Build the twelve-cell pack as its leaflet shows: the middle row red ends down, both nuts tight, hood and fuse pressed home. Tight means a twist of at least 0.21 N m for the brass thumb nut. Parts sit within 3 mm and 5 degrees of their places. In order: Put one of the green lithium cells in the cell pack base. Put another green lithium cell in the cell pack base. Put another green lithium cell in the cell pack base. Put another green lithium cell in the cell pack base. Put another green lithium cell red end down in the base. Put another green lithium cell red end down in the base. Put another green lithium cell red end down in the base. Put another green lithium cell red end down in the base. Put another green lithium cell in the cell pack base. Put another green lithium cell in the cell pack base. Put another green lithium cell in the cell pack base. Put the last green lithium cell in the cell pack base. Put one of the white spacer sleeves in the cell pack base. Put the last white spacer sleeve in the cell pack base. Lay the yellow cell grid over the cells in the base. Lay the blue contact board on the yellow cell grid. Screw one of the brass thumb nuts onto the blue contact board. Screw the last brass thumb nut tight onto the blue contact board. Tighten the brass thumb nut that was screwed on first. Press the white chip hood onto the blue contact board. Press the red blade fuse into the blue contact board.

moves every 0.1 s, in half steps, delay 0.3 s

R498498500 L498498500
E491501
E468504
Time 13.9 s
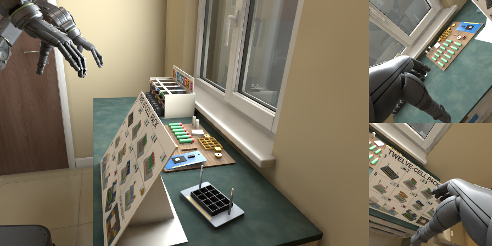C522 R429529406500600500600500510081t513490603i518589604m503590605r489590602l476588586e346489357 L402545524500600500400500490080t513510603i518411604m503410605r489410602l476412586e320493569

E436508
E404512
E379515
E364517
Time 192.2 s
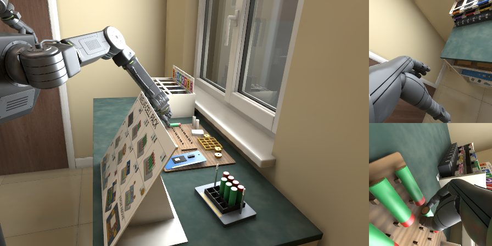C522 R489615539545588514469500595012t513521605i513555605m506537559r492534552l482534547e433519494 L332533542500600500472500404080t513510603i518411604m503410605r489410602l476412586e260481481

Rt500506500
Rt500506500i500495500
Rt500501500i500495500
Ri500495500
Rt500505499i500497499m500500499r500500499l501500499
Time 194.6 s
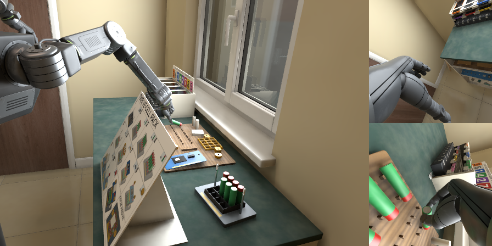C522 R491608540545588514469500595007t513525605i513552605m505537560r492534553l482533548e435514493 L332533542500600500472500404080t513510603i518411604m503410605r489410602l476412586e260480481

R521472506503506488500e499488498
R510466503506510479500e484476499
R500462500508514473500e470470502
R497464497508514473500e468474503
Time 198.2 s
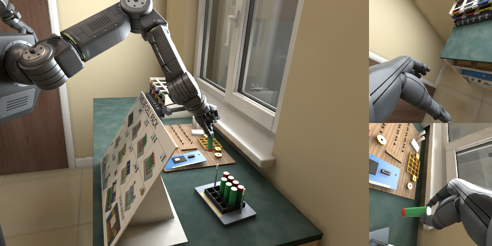C522 R528578436544589489529498596006t512526604i513552605m505537555r492535550l482534545e467492460 L333533542500600500472500404080t513510603i518411604m503410605r489410602l476412586e260480481

R513502439501512502500
R505500466
hold
hold
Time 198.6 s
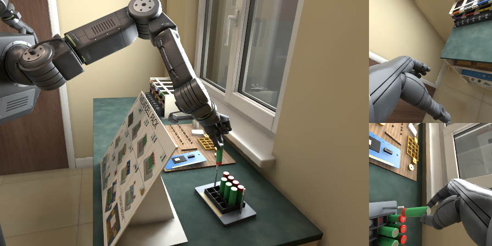C522 R533578419540591486537498593006t512526604i513552605m505537555r492535550l482534545e475496449 L333533541500600500472500404080t513510603i518411604m503410605r489410602l476412586e260481481

hold
hold
R499524498504500501500
R499550498508500502500
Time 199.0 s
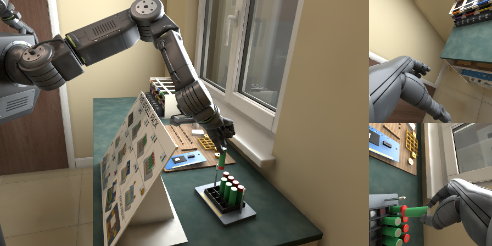C522 R534579414538591485541498591006t512526604i513552605m505537555r492535550l482534545e476497447 L333533542500600500472500404080t513510603i518411604m503410605r489410602l476412586e260481481

R499576498
R498586499e528538466
R498578499
R496564499
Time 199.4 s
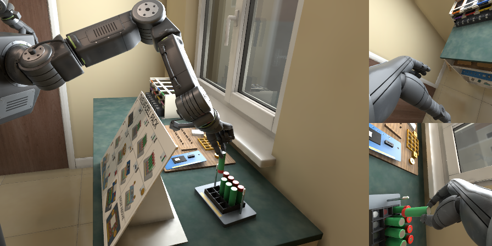C522 R534583413538592487541496591006t512526604i513552605m505537555r492535550l482534545e478498446 L333533542500600500472500404080t513510603i518411604m503410605r489410602l476412586e260481481

R496552499500500500500
R496542499
R498528499
hold
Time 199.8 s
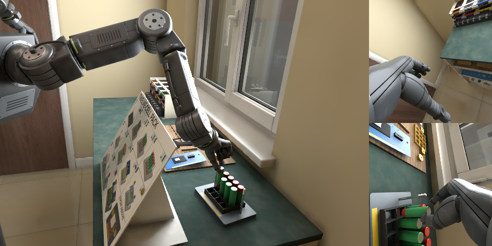C522 R534595414538592488541495591006t512526604i513552605m505537555r492535550l482534545e482504441 L333533541500600500472500404080t513510603i518411604m503410605r489410602l476412586e260480481

hold
hold
Rt501506499i501494498r499501499l500500499
Rt501505499i501495498r499501500
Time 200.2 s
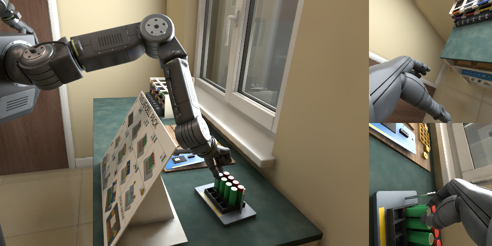C522 R534601413537592488541496591006t512526604i513552605m505537555r492535550l482534545e483507439 L333533541500600500472500404080t513510603i518411604m503410605r489410602l476412586e260480481

Rt500504499i500496499l501500500
R497500497t500502500i500499500r501500500l500500501
Rt500500499i500501501r501499500
Rt500499500i500501500
Rt500498500i500502500
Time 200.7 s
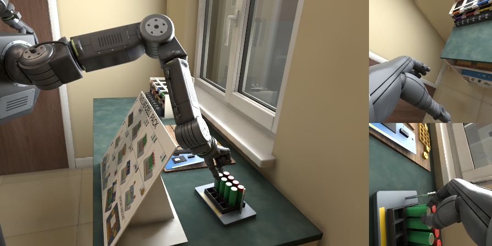C522 R534601413537592488541495591007t513525605i513552605m505537555r491535549l482534544e483508439 L333533541500600500472500404080t513510603i518411604m503410605r489410602l476412586e260480481

Rt500497500i500502499
Rt500497500i500504500
Rt500498500i500504500
Ri500504500
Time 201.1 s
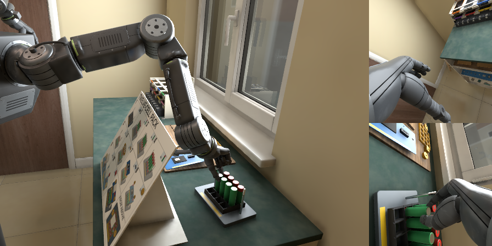C522 R534601413537592488541495591009t513524605i513554605m505537555r492534549l482534545e483508439 L333533541500600500472500404080t513510603i518411604m503410605r489410602l476412586e260480481

hold
R498494501i500504500
R498468501
R497438503500498500500i500503501
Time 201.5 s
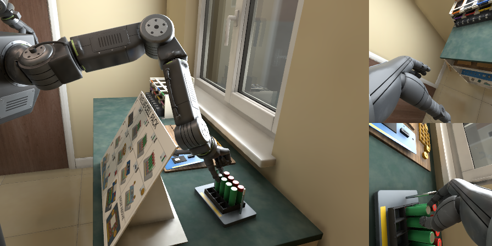C522 R534601413537592488541495591013t512521605i513556605m505537555r492534549l482534545e483508438 L333533541500600500472500404080t513510603i518411604m503410605r489410602l476412586e260480482

R492418523499494502500e471452537
R483414545501490504500i500499500m500500502r500500502l500500501
R474436578502484509500i500498500m500500505r500499502
R466462605502478513500m500500503r500498503l500500501
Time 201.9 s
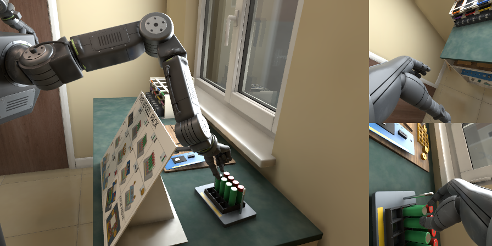C522 R534599413537592488541496591014t512521605i513559605m505537555r492534549l482534545e482506440 L333533542500600500472500404080t513510603i518411604m503410605r489410602l476412586e260480482

R461486622504474516500m500500502r499500504l501499503
R459498630504472516500m500500502e459478557
R456506631502472515500r500500501l500500501e459482555
R456512631502472515500m500500502r500500501l500500501
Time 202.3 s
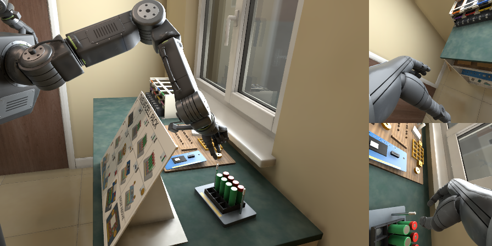C522 R531586424535593491534497594014t512521605i513559606m505537559r492533552l482534546e476498449 L333533541500600500472500404080t513510603i518411604m503410605r489410602l476412586e260481481

R455518629502472515500m500500502
R455524629502472515500
R453526628499470516500
R449530627499470516500l500499501
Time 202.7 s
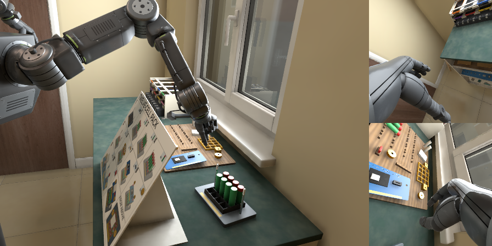C522 R525587443529596496521498598014t512521605i513559606m505536560r492533554l482534549e470495458 L333533542500600500472500404080t513510603i518411604m503410605r489410602l476412586e260480481

R442530623499468516500e468516545
R437530619499468518500e469518543
R430528615497468518500e467518543
R426528614497468518500
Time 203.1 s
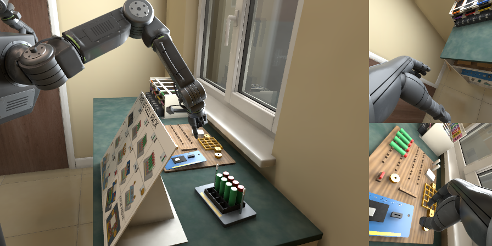C522 R517591466519598500504499600014t512521605i513558606m505536562r492534555l482533550e464497467 L333533542500600500472500404080t513510603i518411604m503410605r489410602l476412586e260480481

R423530611497468518500
R424534605498470516500
R430538599498474514500
R439542591499480510500
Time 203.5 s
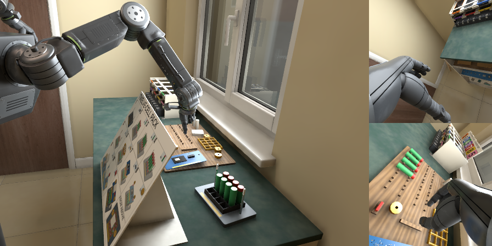C522 R506596485510600501486500599014t512521605i513558606m505536562r492534555l482532550e458500474 L333533542500600500472500404080t513510603i518411604m503410605r489410602l476412586e260480481

R450544579
R463544564
R475532543499498502500e492526514
hold
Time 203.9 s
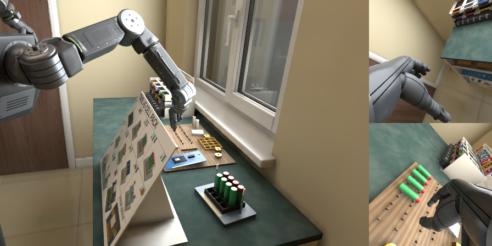C522 R495602502502600500471501596014t512521605i513558606m505536562r492534555l482532550e453505481 L333533542500600500472500404080t513510603i518411604m503410605r489410602l476412586e260480481

hold
hold
hold
hold
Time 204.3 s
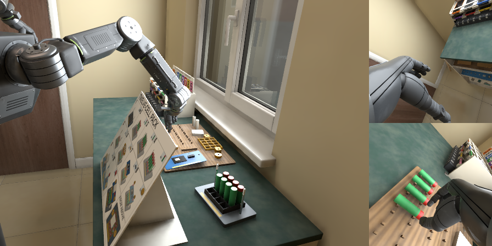C522 R490608510500600499469501595014t512521605i513558606m505536562r492534555l482532550e451510484 L333533542500600500472500404080t513510603i518411604m503410605r489410602l476412586e260480481

R501512498
R503524497
R503534497502502501500
R501534496e500532506
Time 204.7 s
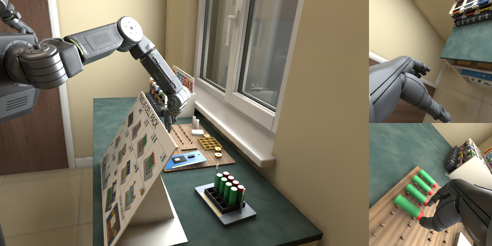C522 R490609511500600499469501595014t512521605i513558606m505536562r492534555l482532550e451510484 L333533542500600500472500404080t513510603i518411604m503410605r489410602l476412586e260480481

R501524498
R499512498
R499504498501500498500
R499500498
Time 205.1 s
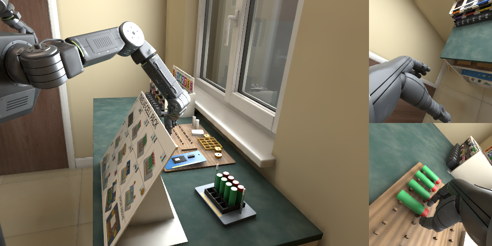C522 R490614511500600500470500595014t512521605i513558606m505536562r492534555l482532550e452514485 L333533542500600500472500404080t513510603i518411604m503410605r489410602l476412586e260480481

hold
hold
Rt500505500i500494500
hold
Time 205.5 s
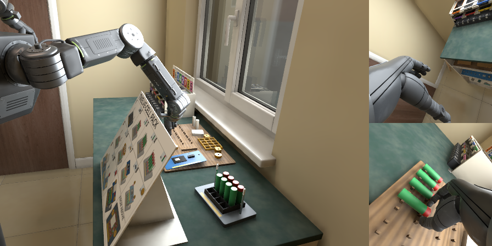C522 R490615510500600500470500595014t512521605i513558606m505536562r492534555l482532550e452516485 L333533542500600500472500404080t513510603i518411604m503410605r489410602l476412586e260480481

Rt500505500i500494500
Ri501494500
Rt501503499i501496499l500500499
Rt501504499i501496498m500500499r500500499
Rm500500498r500500498l501501498
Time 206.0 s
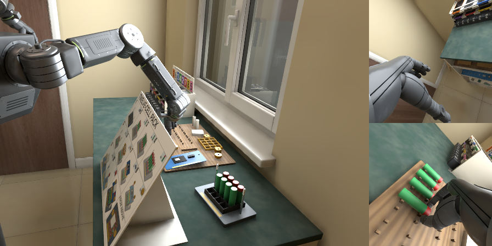C522 R490615510500600500470500595008t512524605i513553606m505536562r492534555l482532550e451516485 L333533542500600500472500404080t513510603i518411604m503410605r489410602l476412586e260480481

Ri500497499
Rm500500498r500501498
hold
hold
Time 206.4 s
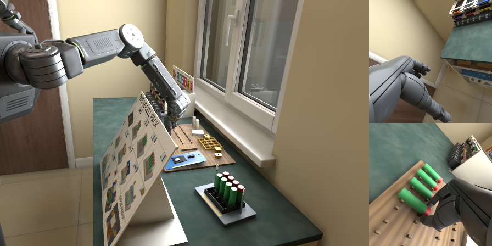C522 R490615511500600500470500595007t512524605i513552605m505536561r492534554l482533549e451516485 L333533542500600500472500404080t513510603i518411604m503410605r489410602l476412586e260480481

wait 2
R499494498
R499492498
R496486499
R494480498
R491474495
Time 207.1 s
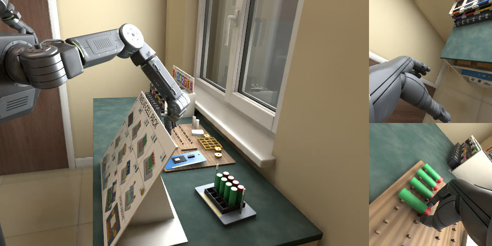C522 R490615510500600500470500595008t512524605i513552605m505537559r492534553l482533548e451516485 L333533542500600500472500404080t513510603i518411604m503410605r489410602l476412586e260480481

R487468494
R481466493
R477464492
R474466490
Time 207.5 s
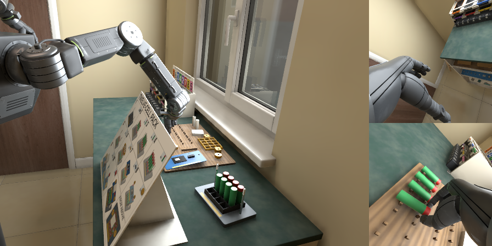C522 R490612510500600500470500595007t512524605i513552605m505537559r492534553l482533548e450513485 L333533542500600500472500404080t513510603i518411604m503410605r489410602l476412586e260480481

R470468489
R468472489
R468476489499500502500
R477478492497504510500
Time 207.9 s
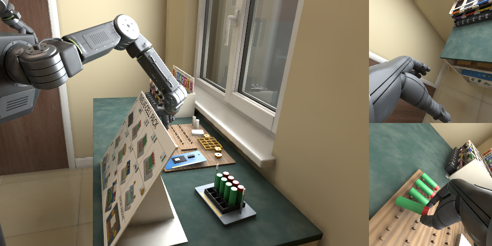C522 R486607509501600500470500595007t512524605i513552605m505537559r492534553l482533548e447508486 L333533542500600500472500404080t513510603i518411604m503410605r489410602l476412586e260480481

R489476495495510517500
R499472498494514527500
R502470499493518531500e523492484
R505472497493518531500
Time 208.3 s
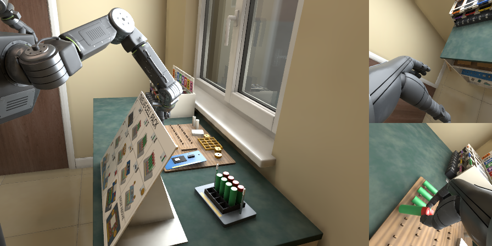C522 R482603508499600500470500595007t513524605i513552605m505537559r492534553l482533548e444504486 L332533542500600500472500404080t513510603i518411604m503410605r489410602l476412586e260480481

R505476497493516525500
R503484497495510517500
R501490498
hold
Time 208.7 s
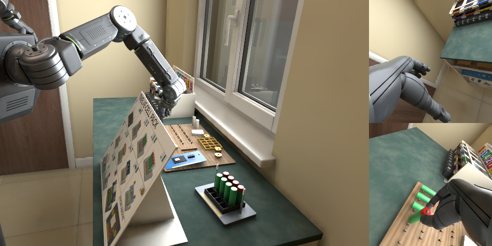C522 R481599508486599497477500597007t513525605i513552605m505537559r492534553l482533548e446502484 L333533542500600500472500404080t513510603i518411604m503410605r489410602l476412586e260481481

hold
hold
R524478488502504499500t500505499i501495499m500500499l500500499
R551458475501506498500r500500499e526478474
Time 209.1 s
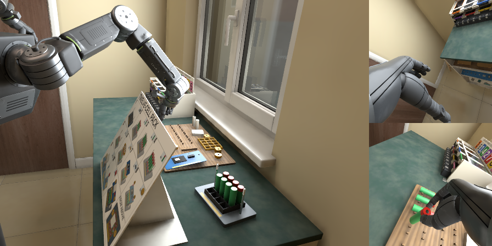C522 R481597508477597496483500598007t513525605i513552605m505537559r492534553l482533548e447502483 L333533542500600500472500404080t513510603i518411604m503410605r489410602l476412586e260481481

R577442455501510496500m500500498l500500499e545464452
R591436434502514494500r500500499l500500499e551462444
R594442412502516494500e550466441
R586452394502518494500e547474443
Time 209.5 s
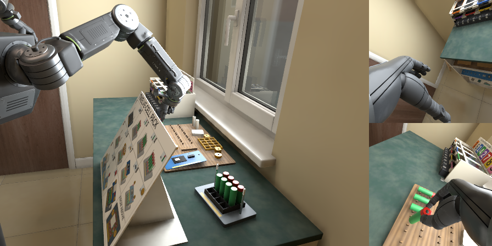C522 R484594506477597496484500599007t513525605i513552606m505537559r492534552l482534547e449501482 L333533542500600500472500404080t513510603i518411604m503410605r489410602l476412586e260481481

R579460381500518494500e553472432
R573468375500516494500e554470420
R570472370500516494500e553474415
R567476367500516494500t500506498r500501499l500500499e552476407
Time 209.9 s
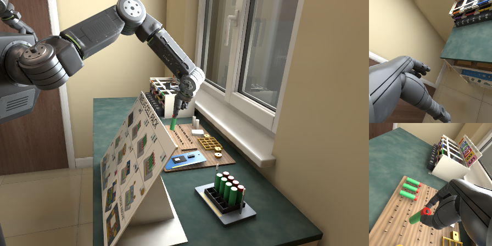C522 R499585495479598499492499600007t512525605i513552606m505537557r492534551l482534547e457495472 L333533542500600500472500404080t513510603i518411604m503410605r489410602l476412586e260481481

R562480364500516494500t501508498i501493498m500500499e547482409
R556482362500516494500t501507498e542484404
R550486360500516494500r500500499e538488403
R546488359500516494500t501508498i501492498m500500499l500501499e534496410
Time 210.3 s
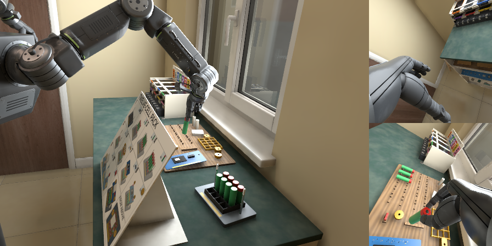C522 R511580475483599501502499600007t512525605i513552606m505537557r492534551l482534546e466490459 L333533542500600500472500404080t513510603i518411604m503410605r489410602l476412586e260481481

R541492356498516493500r500500499e531498407
R537494355498516493500e527502406
R533496354498514493500m500500499e525510412
R531498353500514494500e525520420
